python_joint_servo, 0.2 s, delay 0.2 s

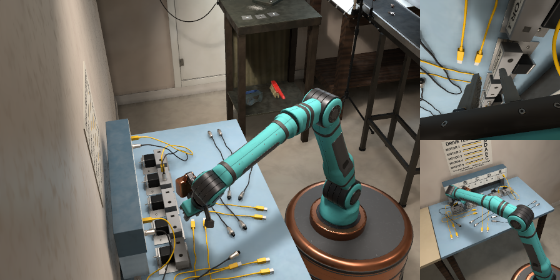R joints -24 19 80 -28 84 101, 815 226 104, 17 -44 -88, 95 30 4, 32. Base. Camera 1071 1380 1283, -22 -77 -59, -95 31 -4
arm.servo_j([-0.425, 0.326, 1.388, -0.493, 1.466, 1.768])
arm.gripper.move(0.032)
base.move(0.000, 0.000, 0.000)

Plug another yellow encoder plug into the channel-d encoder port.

arm.servo_j([-0.422, 0.353, 1.451, -0.529, 1.524, 1.953])
